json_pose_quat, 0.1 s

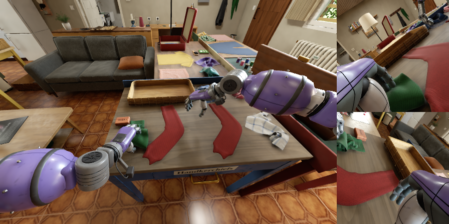R 562 -169 877, 0 0 -100, 70 71 0, 53, tips 15 13 124, 21 80 125, 4 81 125, -13 80 122. L 453 112 829, 36 -9 -93, -90 22 -37, 58, tips 15 -11 124, 21 -83 125, 4 -83 126, -13 -84 122. Base. Head -5 45. Camera 182 -7 1266, 70 -6 -71, -9 -100 0
{"right": {"position": [0.562, -0.169, 0.877], "rotation": [0.000, 0.381, 0.924, -0.002], "gripper": 0.053, "thumb": [0.015, 0.013, 0.124], "index": [0.021, 0.080, 0.125], "middle": [0.004, 0.081, 0.125], "ring": [-0.013, 0.080, 0.122]}, "left": {"position": [0.453, 0.112, 0.829], "rotation": [0.115, -0.605, 0.773, -0.150], "gripper": 0.058, "thumb": [0.015, -0.011, 0.124], "index": [0.021, -0.083, 0.125], "middle": [0.004, -0.083, 0.126], "ring": [-0.013, -0.084, 0.122]}, "base": [0.000, 0.000, 0.000], "head": [-0.087, 0.786]}

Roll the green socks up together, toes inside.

{"right": {"gripper": 0.052, "index": [0.021, 0.081, 0.126], "ring": [-0.013, 0.081, 0.122]}, "left": {"position": [0.455, 0.111, 0.828], "gripper": 0.048, "thumb": [0.015, -0.016, 0.124], "index": [0.021, -0.078, 0.125], "middle": [0.004, -0.078, 0.126], "ring": [-0.013, -0.079, 0.122]}, "head": [-0.087, 0.789]}
